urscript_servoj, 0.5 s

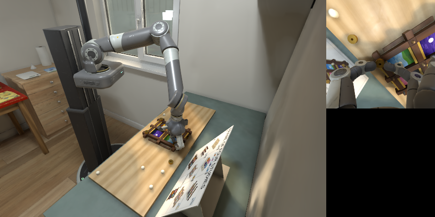R joints -16 71 -50 99 59 57 154, 567 -204 63, 1 0 -100, -50 86 -1, 18, tips 0 -23 158, 30 126 155, 0 18 160, -30 126 155. Torso joints 884. Base. Camera 622 -885 729, -15 83 -54, 98 19 1
servoj([-0.2718, 1.2472, -0.8695, 1.7335, 1.0248, 0.9951, 2.6792])
rq_move(225)
set_thumb([0.000, -0.023, 0.158])
set_index([0.030, 0.126, 0.155])
set_middle([0.000, 0.018, 0.160])
set_ring([-0.030, 0.126, 0.155])
set_torso([0.884])
set_base([0.000, 0.000, 0.0000])

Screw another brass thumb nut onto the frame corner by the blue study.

servoj([-0.2714, 1.2496, -0.8675, 1.7318, 1.0264, 0.9945, 2.6793])
rq_move(216)
set_thumb([0.000, -0.024, 0.158])
set_index([0.030, 0.125, 0.156])
set_middle([0.000, 0.022, 0.160])
set_ring([-0.030, 0.125, 0.156])
set_base([0.000, 0.000, -0.0004])
